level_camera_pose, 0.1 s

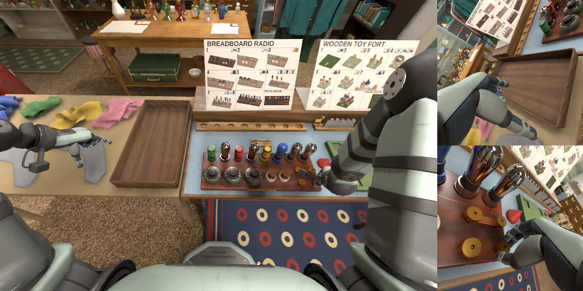R 378 583 261, 0 100 -1, 66 1 75, 17, tips 13 24 104, 20 55 105, 5 53 104, -8 34 49. L -374 422 282, 1 100 0, -52 0 -86, 61, tips 12 11 103, 13 -89 104, 5 -36 62, -9 -34 55. Base. Camera 1397, 0 80 59, 100 -1 0
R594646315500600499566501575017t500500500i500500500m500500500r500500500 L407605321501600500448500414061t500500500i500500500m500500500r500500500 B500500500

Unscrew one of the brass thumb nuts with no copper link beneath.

R595646315499600500542501591003t501517495i499492498m500494498r500501499 Li500499500
